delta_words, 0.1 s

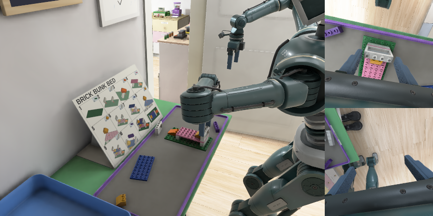R 363 445 1265, 0 100 0, 50 0 86, 110. L 171 590 874, 1 100 -2, -46 -1 -89, 71. Base. Camera 675, 0 49 87, 100 1 0

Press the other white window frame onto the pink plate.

R right 0 L left 20 up 21 away 9 ccw 1 B500500500
